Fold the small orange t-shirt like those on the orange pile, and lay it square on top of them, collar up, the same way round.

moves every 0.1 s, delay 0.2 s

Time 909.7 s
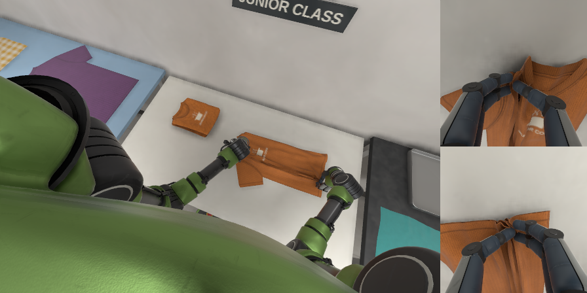C566 R621725299500600500463500407000t500494641i512507644m488506644e554654223 L521725336500600499537501593000t500507641i512490645m488491644e451654264

R505481513 L504481513
R505480514 L505480515
R506480516 L506480516
R507481516 L506481517
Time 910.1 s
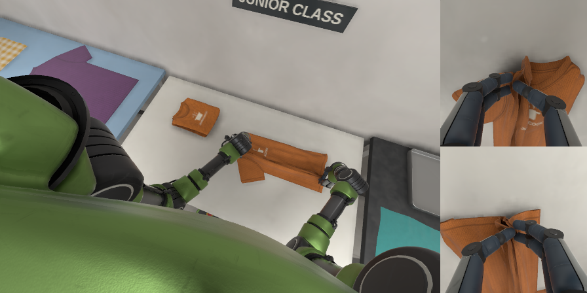C566 R623720303500600500463500407000t500494641i512507644m488506644e555654225 L523720340500600499537501593000t500507641i512490645m488491644e452654266

R507481517 L506481518
R507481517 L506481518
R507481518 L506481518
R507482517 L506481518
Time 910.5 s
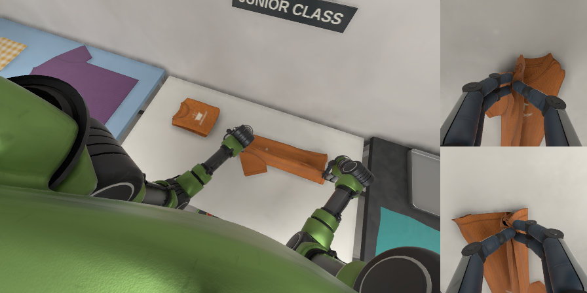C566 R625714308500600500463500407000t500494641i512507644m488506644e559653229 L525714345500600499537501593000t500507641i512490645m488491644e456654269

R507482518 L506482518
R507481517 L506481518
R506481517 L506481518
R506480517 L506481518501500500500
